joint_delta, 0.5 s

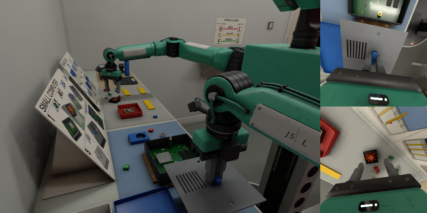R joints 106 64 -113 64 -80 84 -52, 630 -631 67, 0 0 -100, 77 -64 0, 64. L joints 88 46 -79 118 93 -99 -19, 496 183 108, 0 0 -100, -100 1 0, 13. Torso joints 507. Base. Camera 735 456 430, -32 -86 -40, -94 34 1

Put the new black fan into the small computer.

R460505498525493456524500 L500500500500500500500487 B500500500
